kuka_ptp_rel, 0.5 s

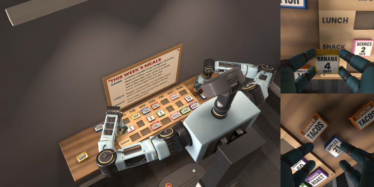R joints 41 64 -56 120 -113 89 4, 391 -252 72, 0 1 -100, -68 -73 -1, 45, tips 19 -31 130, 19 30 131, -19 30 131, -19 -30 131. L joints 54 81 -71 115 -102 77 -56, 391 360 74, 0 0 -100, -1 -100 0, 36, tips 19 26 130, 19 -26 131, -19 -26 131, -19 26 131. Torso joints 814. Base. Camera -305 565 1461, 51 -27 -82, -50 -87 -3

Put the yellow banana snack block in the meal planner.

R: PTP_REL {A1 -7.08, A2 12.38, A3 3.41, A4 -3.49, A5 4.83, A6 -10.31, A7 24.36}
R: GRIP(44.7)
L: PTP_REL {A1 3.45, A2 -19.10, A3 -4.96, A4 0.94, A5 -7.11, A6 6.26, A7 18.83}
L: GRIP(21.3)
